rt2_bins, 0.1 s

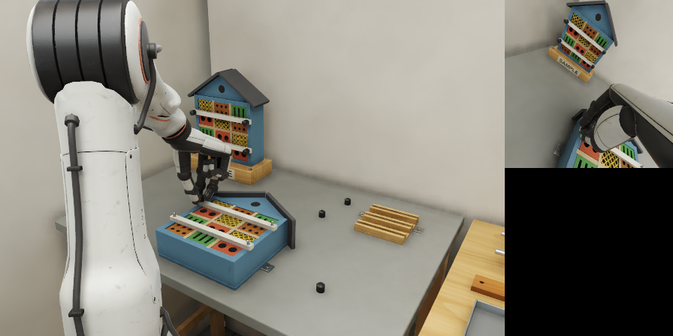R 476 420 920, 1 1 -100, 98 20 1, 4, tips 21 51 176, 34 74 178, 8 77 177, -14 61 79, -31 60 72. Base. Camera -73 -354 1384, 63 67 -39, 73 -69 -2

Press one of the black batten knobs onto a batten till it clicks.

0 128 128 126 128 128 128 255 128 128 128 128 128 128 128 128 128 128 128 128 128 128 128 128 128 128
